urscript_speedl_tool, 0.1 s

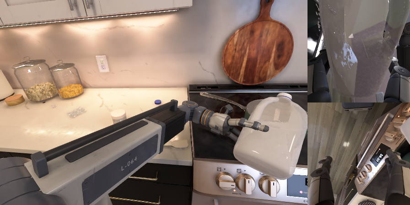R 431 322 134, 0 100 0, -34 0 94, 126, tips 0 -75 146, 12 74 147, -12 74 147. L 291 356 347, 73 2 -68, -29 -90 -34, 116, tips 0 70 145, 12 -63 147, -12 -64 146. Camera 483, -4 51 86, 100 8 0

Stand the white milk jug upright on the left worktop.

speedl(in_tool([0.000, 0.000, 0.000, 0.00, 0.00, 0.00]), a=5) # right
rq_move(0) # right
set_thumb([0.000, 0.000, 0.000]) # right
set_index([0.000, 0.000, 0.000]) # right
set_middle([0.000, 0.000, 0.000]) # right
speedl(in_tool([-0.029, -0.016, 0.006, 0.03, -0.04, 0.65]), a=5) # left
rq_move(51) # left
set_thumb([0.000, 0.000, 0.000]) # left
set_index([0.000, 0.000, 0.000]) # left
set_middle([0.000, 0.000, 0.000]) # left
